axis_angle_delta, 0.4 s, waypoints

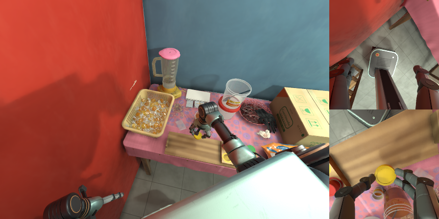R 439 -373 86, 0 0 -100, 81 59 0, 40, tips 0 -27 145, 12 31 147, -12 29 146. L 273 179 130, 6 -19 -98, 17 -97 19, 126, tips 0 75 145, 12 -74 147, -12 -74 147. Base. Camera 122 -29 863, 57 -23 -79, -37 -93 0

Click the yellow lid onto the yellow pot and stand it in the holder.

right position: 1.4 -6.7 0.0; rotation: 0.00 -0.01 1.00 37.0; gripper: 2.5; thumb: 0.0 2.8 -1.2; index: 0.0 -2.5 -0.7; middle: 0.0 -2.3 -0.7
left position: 0.0 0.0 0.0
base: 0.0 0.0 0.0
